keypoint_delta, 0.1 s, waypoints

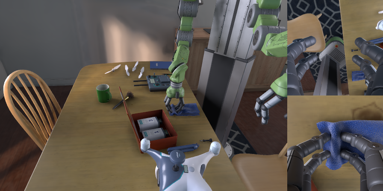R 171 653 868, 0 100 0, 100 0 8, 16, tips 18 -15 147, 18 17 147, -18 17 146, -18 -16 146. L 415 381 460, -1 100 0, -100 -1 10, 67, tips 18 41 146, 18 -41 147, -18 -42 147, -18 42 146. Camera 672, 0 54 84, 100 0 0

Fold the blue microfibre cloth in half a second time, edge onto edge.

R500504501516500502483499500t500507500i500494500m500493500r500507500 L500500500495500501504501498t500500500i500500500m500500500r500500500
